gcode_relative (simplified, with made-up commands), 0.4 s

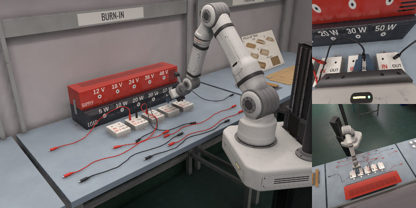R 338 -524 73, 42 -65 -64, -84 -55 0, 10. Base. Camera 547 1020 708, -8 -92 -39, -99 10 -4

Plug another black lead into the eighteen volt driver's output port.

G91 G1 X0.5 Y-0.7 Z-10.9 A0.0 B0.0 C0.0 S0.0
